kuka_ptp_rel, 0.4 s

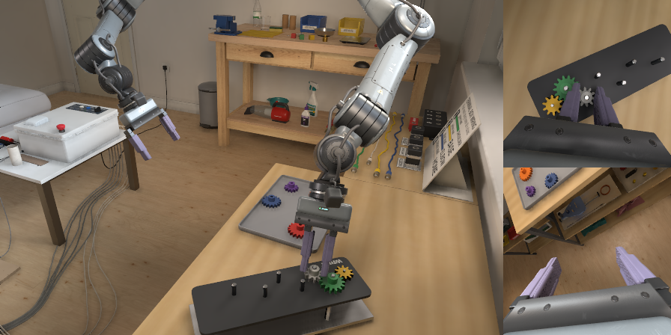R joints 45 19 -70 73 -67 -9 -140, 411 15 126, -21 50 -84, 97 1 -24, 94. L joints 7 53 -22 70 -29 -28 -102, 500 571 89, 47 19 -86, 38 -93 0, 26. Torso joints 552. Base. Camera 980 816 573, -68 -56 -47, -65 76 2

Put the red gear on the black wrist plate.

R: PTP_REL {A1 -0.08, A2 0.09, A3 0.00, A4 0.16, A5 0.00, A6 -0.04, A7 0.06}
L: PTP_REL {A1 -6.03, A2 4.13, A3 2.82, A4 10.15, A5 -1.75, A6 -3.28, A7 6.44}
